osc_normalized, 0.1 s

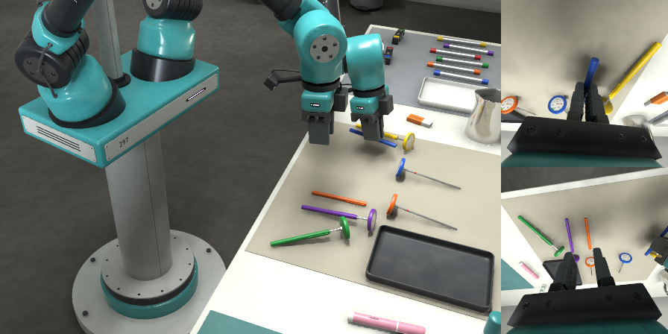R 648 -107 160, 9 2 -100, -27 96 0, 30. L 677 113 50, 24 0 -97, 2 100 1, 8. Camera 1031 -945 750, -44 67 -59, 84 55 1

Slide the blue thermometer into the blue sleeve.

[0.000, 0.000, 0.000, 0.000, 0.000, 0.000, 0.37, 0.012, 0.037, 0.045, 0.005, 0.012, -0.111, 1.00]
